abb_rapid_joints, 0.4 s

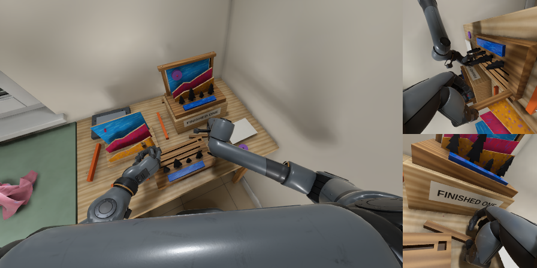R joints 18 36 -55 110 1 -72 79, 509 -76 21, 0 14 -99, 98 -18 -2, 9, tips 17 28 107, 26 64 109, 6 44 75, -13 40 67. L joints -35 67 -35 139 -71 -32 30, 363 179 144, 86 31 -40, -34 94 -1, 25, tips 17 -26 124, 25 -67 124, 6 -67 124, -13 -40 66. Torso joints 637. Base. Head -4 57. Camera 119 -5 637, 54 -4 -84, -8 -100 0
T_ROB_R: MoveAbsJ [17.7,35.6,-55.1,110.4,1.5,-72.3,79.4], vmax, fine, tool0;
T_ROB_R: g_MoveTo 9.3;
T_ROB_R: Set_thumb [17.5,28.4,107.4];
T_ROB_R: Set_index [25.5,64.5,109.1];
T_ROB_R: Set_middle [5.6,43.8,75.3];
T_ROB_R: Set_ring [-13.1,40.2,67.2];
T_ROB_L: MoveAbsJ [-35.4,67.5,-34.7,138.8,-71.5,-31.8,29.9], vmax, fine, tool0;
T_ROB_L: g_MoveTo 24.7;
T_ROB_L: Set_thumb [16.6,-26.0,123.8];
T_ROB_L: Set_index [25.4,-67.2,124.3];
T_ROB_L: Set_middle [5.6,-67.2,124.1];
T_ROB_L: Set_ring [-13.1,-40.0,66.5];
Set_torso [636.6];
Set_base [0.0,0.0,0.0];
Set_head [-4.3,57.5];

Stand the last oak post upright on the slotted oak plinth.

T_ROB_R: MoveAbsJ [17.2,35.4,-55.4,109.2,0.8,-71.0,79.6], vmax, fine, tool0;
T_ROB_R: g_MoveTo 9.5;
T_ROB_R: Set_thumb [17.6,28.0,107.3];
T_ROB_R: Set_index [25.7,63.8,108.6];
T_ROB_R: Set_middle [5.6,43.9,75.5];
T_ROB_R: Set_ring [-13.1,41.0,66.7];
T_ROB_L: g_MoveTo 24.9;
T_ROB_L: Set_thumb [16.7,-25.8,123.8];
T_ROB_L: Set_index [25.1,-67.2,124.3];
T_ROB_L: Set_middle [5.6,-67.1,124.0];
T_ROB_L: Set_ring [-13.2,-39.9,66.3];
